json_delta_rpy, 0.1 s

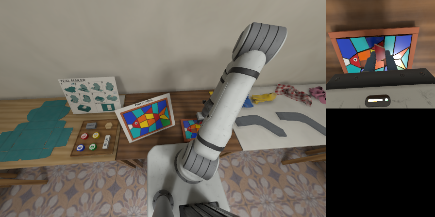R 355 -171 71, 4 1 -100, 2 -100 -1, 23. Base. Camera -5 144 817, 56 -4 -83, -8 -100 0

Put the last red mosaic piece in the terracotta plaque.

{"arm": {"position": {"x": -3.2, "y": -1.2, "z": -6.6}, "rotation": {"roll": 0.0, "pitch": 0.1, "yaw": -0.1}, "grip": 0.18}}
